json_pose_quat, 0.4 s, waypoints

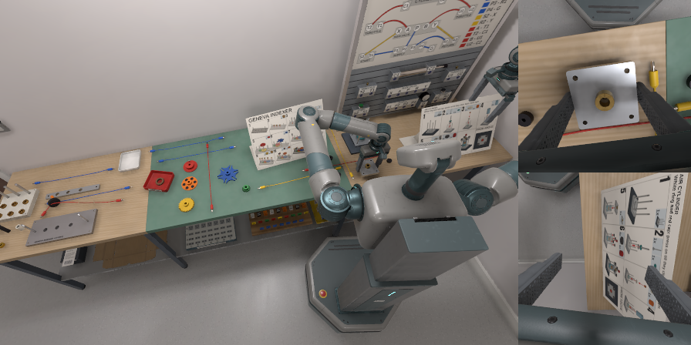R 487 -465 345, 0 0 -100, 100 1 0, 128. L 424 -40 40, 0 0 -100, -17 99 0, 91. Base. Camera -381 449 1192, 58 6 -82, -1 -100 -8
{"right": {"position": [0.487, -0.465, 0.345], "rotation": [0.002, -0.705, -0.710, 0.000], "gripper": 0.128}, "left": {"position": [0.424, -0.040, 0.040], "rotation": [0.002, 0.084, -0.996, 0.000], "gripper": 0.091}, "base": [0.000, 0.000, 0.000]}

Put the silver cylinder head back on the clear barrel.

{"left": {"position": [0.506, -0.046, 0.196], "gripper": 0.081}}
